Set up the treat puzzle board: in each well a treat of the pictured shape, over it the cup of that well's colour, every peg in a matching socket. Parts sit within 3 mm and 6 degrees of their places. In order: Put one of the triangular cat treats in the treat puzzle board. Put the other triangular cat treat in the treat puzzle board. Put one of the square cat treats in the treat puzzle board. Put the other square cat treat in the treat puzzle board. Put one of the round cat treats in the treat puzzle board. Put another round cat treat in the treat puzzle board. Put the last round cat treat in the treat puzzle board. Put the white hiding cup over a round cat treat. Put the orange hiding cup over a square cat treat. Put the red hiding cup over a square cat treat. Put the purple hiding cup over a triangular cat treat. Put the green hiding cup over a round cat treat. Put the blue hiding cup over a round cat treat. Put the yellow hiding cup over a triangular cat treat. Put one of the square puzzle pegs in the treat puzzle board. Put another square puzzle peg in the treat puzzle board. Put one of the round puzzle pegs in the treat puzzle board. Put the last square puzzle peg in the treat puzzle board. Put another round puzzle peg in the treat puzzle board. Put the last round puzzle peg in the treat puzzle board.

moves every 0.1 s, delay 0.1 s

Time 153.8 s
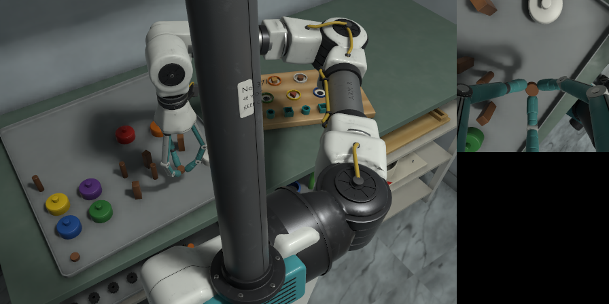C548 R473690409499600500556500417015t500485699i511506700m488506700e555629435

R557499549
R557499548
R557499548
R558499549e555501473
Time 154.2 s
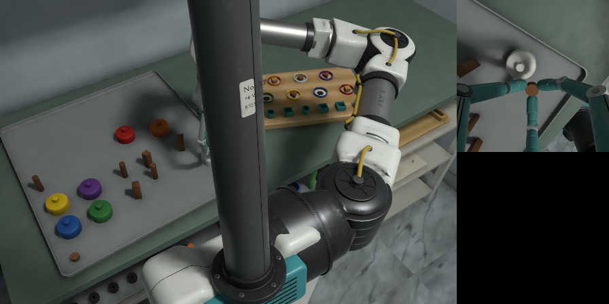C548 R494690428499600500556500417015t500485699i511506700m488506700e582632427

R558499549m505499499
R557498549
R557498549
R557498549
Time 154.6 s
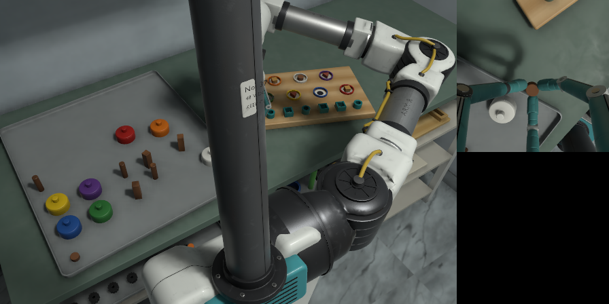C548 R513690444500600499556500417015t500485699i512506700m489507700e597632418

R558499548
R558499548
R558499548
R558499549m504497498
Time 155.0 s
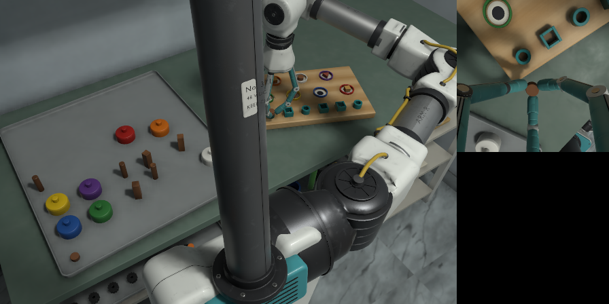C548 R529690458500600499556500417015t500485699i512506700m489507700e603633413

R557500549e511498490
R557501549
R557503548
R555507546
